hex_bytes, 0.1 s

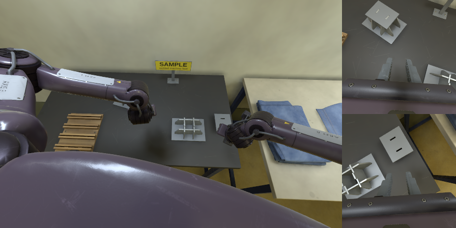R 260 653 273, 15 90 41, 89 6 -45, 30. L -131 608 370, -13 82 56, 98 0 22, 30. Base. Camera 1625, 0 87 50, 100 0 0

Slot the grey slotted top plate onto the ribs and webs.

83678B8568867F576EBAC800800800800800800BA8800800800
